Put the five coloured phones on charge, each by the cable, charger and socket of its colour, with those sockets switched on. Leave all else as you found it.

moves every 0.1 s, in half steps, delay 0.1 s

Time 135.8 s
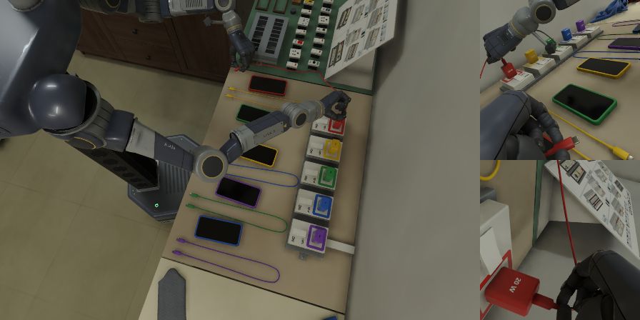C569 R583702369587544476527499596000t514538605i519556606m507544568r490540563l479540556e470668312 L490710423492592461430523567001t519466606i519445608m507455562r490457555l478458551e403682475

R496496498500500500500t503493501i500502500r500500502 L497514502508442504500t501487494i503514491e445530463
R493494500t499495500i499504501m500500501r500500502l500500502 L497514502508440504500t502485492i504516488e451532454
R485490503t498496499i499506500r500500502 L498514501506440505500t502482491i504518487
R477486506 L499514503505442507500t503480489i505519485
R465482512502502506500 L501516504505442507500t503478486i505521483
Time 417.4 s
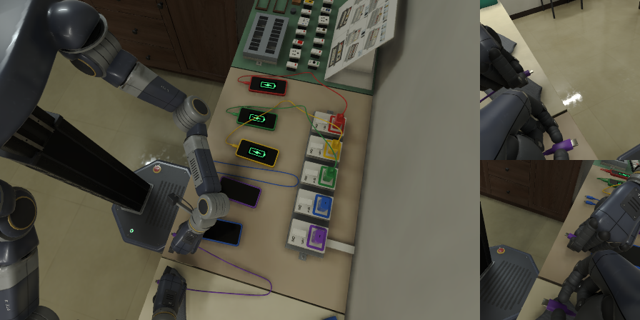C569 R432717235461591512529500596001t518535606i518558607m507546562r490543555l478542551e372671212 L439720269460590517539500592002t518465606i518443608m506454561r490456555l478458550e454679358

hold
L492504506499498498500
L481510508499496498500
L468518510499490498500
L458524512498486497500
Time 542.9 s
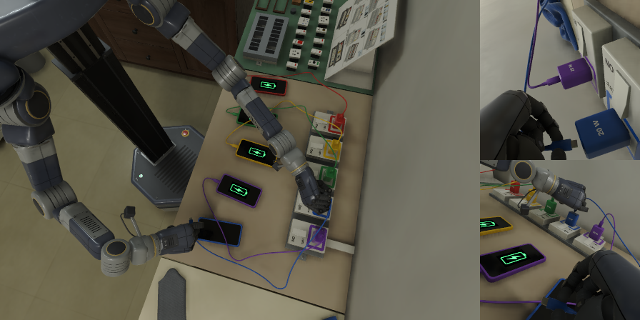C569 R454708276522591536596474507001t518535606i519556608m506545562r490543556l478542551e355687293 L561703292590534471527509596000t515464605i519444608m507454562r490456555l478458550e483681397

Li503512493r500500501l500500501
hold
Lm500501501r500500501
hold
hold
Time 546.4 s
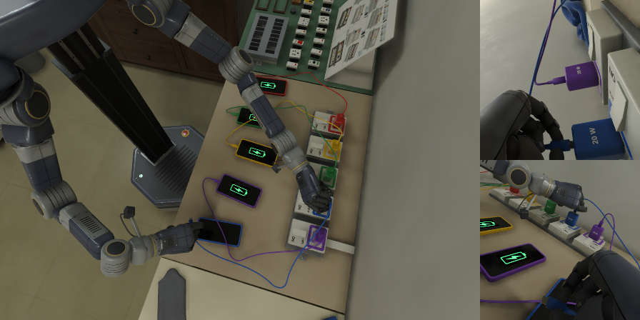C569 R454708276522591536596474507001t519534606i519556608m506545562r490543556l478542551e355687293 L561705292586536465527526593000t513463604i519444608m507455562r490456556l477458550e489676401

L502512506
L502514506499498503500
L502514506500500500500
L500516507501502497500
L500516507501502494500
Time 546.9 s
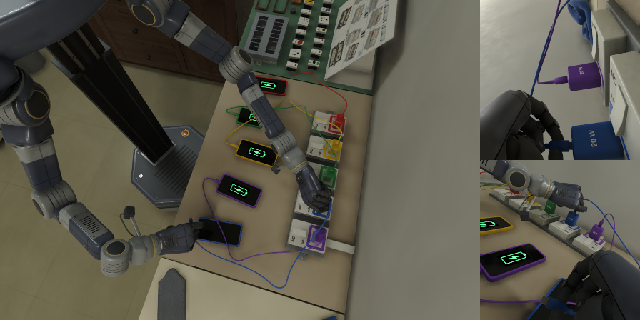C569 R454708276522591536596474507001t519534606i519556608m506545562r490543556l478542551e355687293 L561706292586536464527529592000t512462604i519444608m507455562r490456556l477458550e489676401

L503514508502500499500
L503514508502498503500
L503514508502498503500
hold
hold
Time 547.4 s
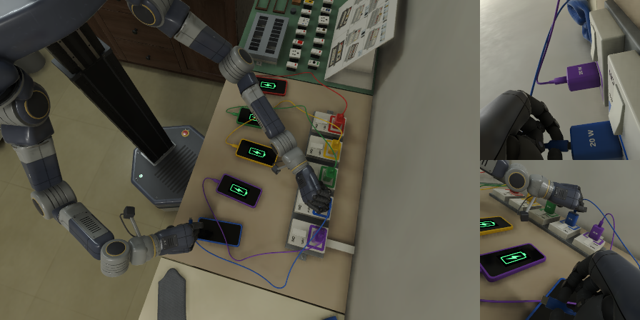C569 R454708276522591536596474507001t519534606i519556608m506545562r490543556l478542551e355687293 L561706292586535463527529592000t512462604i519444608m507455562r490456556l477458550e489676401

L501514509497498502500
L502514510489498505500
L502514510486500505500
L504516509489500505500
L504518509492498506500
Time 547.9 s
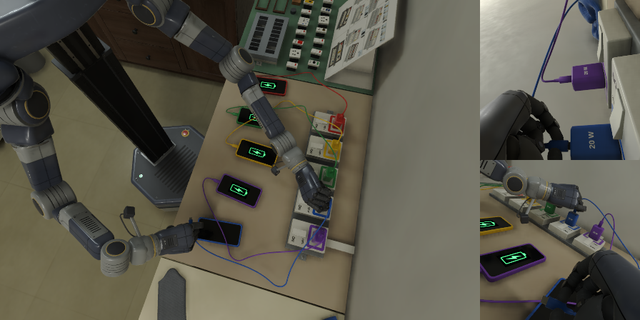C569 R454708276522591536596474507001t519534606i519556608m506545562r490543556l478542551e355687293 L561706292585534460526538589000t512462604i519444608m507455562r490456556l477458550e489675402

L503518508496496505500
R501500502 L503520508499498503500
hold
L501520509501502497500
L501522509501502494500
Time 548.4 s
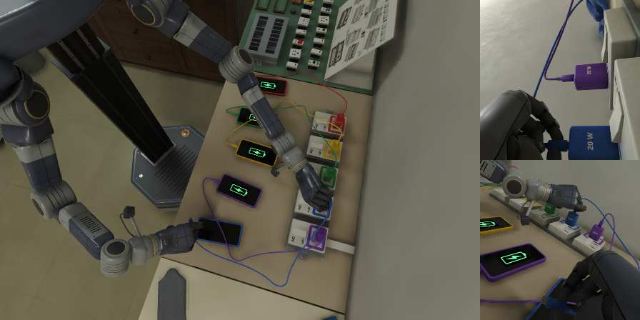C569 R454708276522591536596474507001t519534606i519556608m506545562r490543556l478542551e355687293 L561706292585534459525542587000t511461603i519444608m507455562r490456556l477458550e489675401

L503520508503500498500
L503520508503498505500
hold
hold
L504518509503498501500
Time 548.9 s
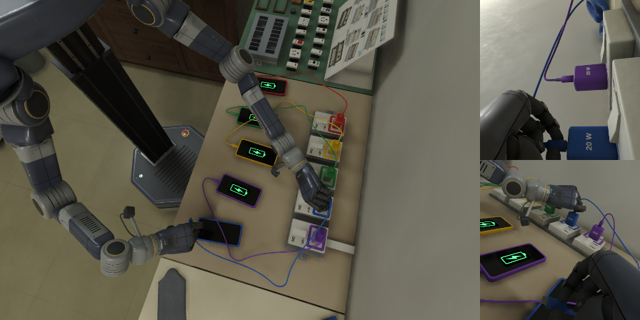C569 R454708276522591536596474507001t519534606i519556608m506545562r490543556l478542551e355687293 L561707292585534459526542587000t511461603i519444608m507455562r490456556l477458550e490675401

hold
hold
L501520509501498502500
L504522509499498503500
L504522509498498504500
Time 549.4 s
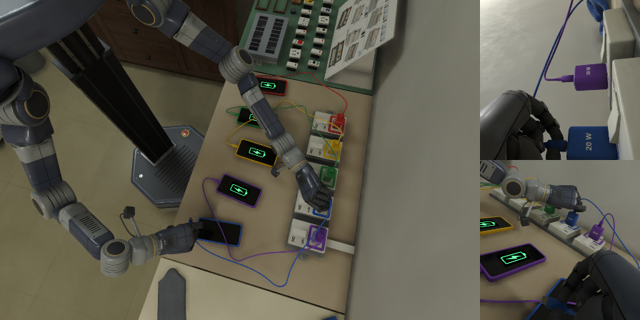C569 R454708276522591536596474507001t519534606i519556608m506545562r490543556l478542551e355687293 L561707292585534459525543587000t510461603i519444608m507455562r490456556l477458550e489675401

L504524509499498506500
L504524509501500502500
L502524510
L502524510502502496500
L501526509504502495500
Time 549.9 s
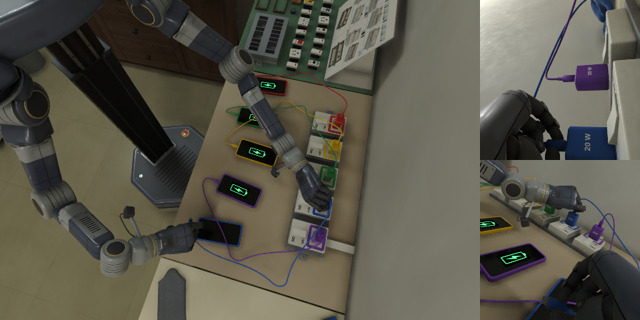C569 R454708276522591536596474507001t519534606i519556608m506545562r490543556l478542551e355687293 L561707292584532457526545585000t510460602i519443608m507455562r490456556l477458550e490675400

L504524509504498499500
L504524509503496505500
hold
hold
hold
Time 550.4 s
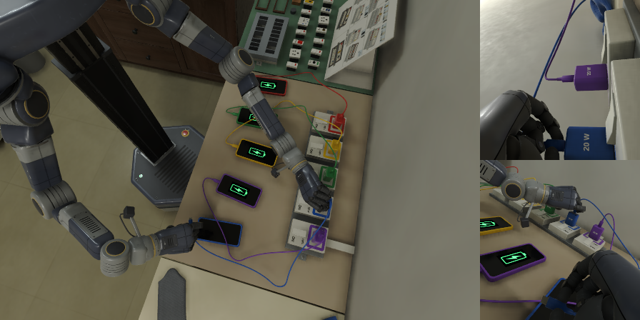C569 R454708276522591536596474507001t519534606i519556608m506545562r490543556l478542551e355687293 L561707292584533458525545586000t510460602i519443608m507455562r490456556l477458550e489675400

L502520510507500500500
L501516509509500499500
L501512509510498498500i505525481
Rt501510495i503489492 L501506509515498497500t511482490i505524482
L501502509515498497500t509488494i503518487m500500503r500501502l501500501
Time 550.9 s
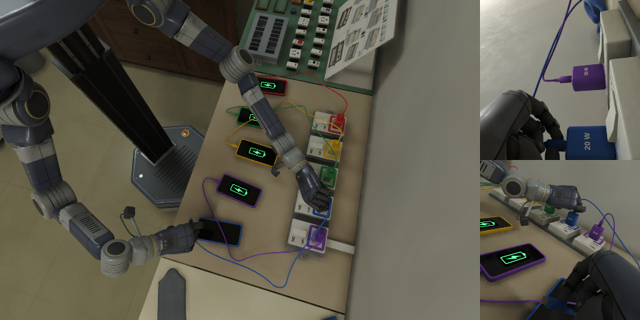C569 R454708276522591536596474507001t519534606i519556608m506545562r490543556l478542551e355687293 L561707292585534459526540588000t510460602i519443609m507455562r490456556l477458550e490675401

L501498509512500496500t507500502i500504496m500501506r500502506l501502505
L500496507509500496500t506509504i499493499m500503509r500502506l502504506
Lt506510504i498492499m499501508l501502507
L499498503502500499500t505509503i499492500m500500503r500500502l500501504
L498496501t502504500m500499503r500500502l500500503
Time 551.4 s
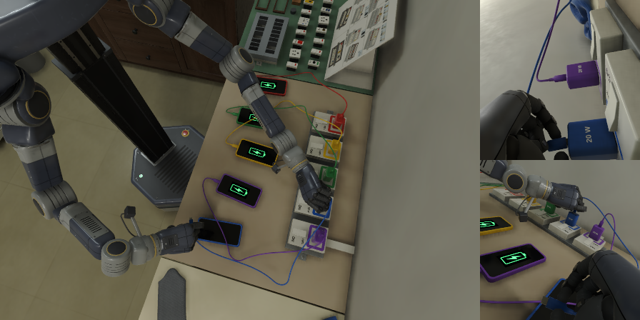C569 R455708277522591536596474507001t518534606i519556608m506545562r490543556l478542551e355687293 L561707293586536463526532591007t517469607i518437608m506457572r490459562l479461557e489676402

L497494502502500499500t500500499i500499500r500500502
L497494502504500499500i500501500r500500502
L498490501513500498500r500500502
L499486498519500496500
L498484497522500497500r500501501
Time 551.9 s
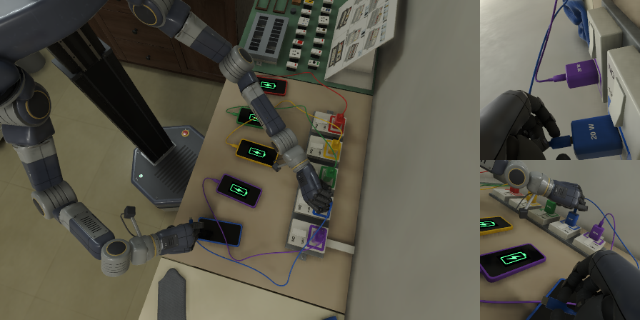C569 R454708277522591536596474507001t518534606i519556608m506545562r490543556l478542551e355687293 L561705293586537466527522594010t518471607i517435608m507457574r490459565l479461559e488677402

L498484497525500497500t500497500i501504500r500501501
L498484497525500497500t500496500i501505500e490504475
L499484498522500497500t500496500i501505500e491502477
L498492501513500498500t500497500i500505500
L498494501506500498500i500505500
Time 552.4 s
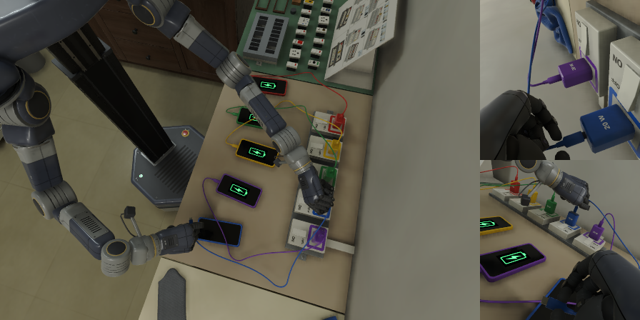C569 R454708276522591536596474507001t518534606i519556608m506545562r490543556l478542551e355687293 L561701292587541474528503596004t518467607i518440608m507457574r490460566l479461559e486678398

Lt500498500i500505500
Lt500498500i501505500
Lt500497500i501505500
Lt500497500i500501500
Lt500497499
